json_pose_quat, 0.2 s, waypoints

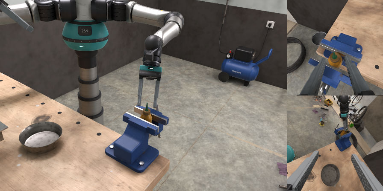R 404 -179 399, 20 74 -64, 92 7 38, 80. L 568 225 168, 61 -18 -77, -26 -96 1, 46. Camera 1312 52 647, -84 18 -50, 18 98 6
{"right": {"position": [0.404, -0.179, 0.399], "rotation": [0.164, -0.557, -0.714, -0.391], "gripper": 0.080}, "left": {"position": [0.568, 0.225, 0.168], "rotation": [0.051, 0.933, -0.123, 0.336], "gripper": 0.046}}

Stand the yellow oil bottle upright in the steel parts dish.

{"right": {"position": [0.405, -0.179, 0.399]}, "left": {"position": [0.584, 0.221, 0.152], "rotation": [0.051, 0.932, -0.123, 0.336]}}
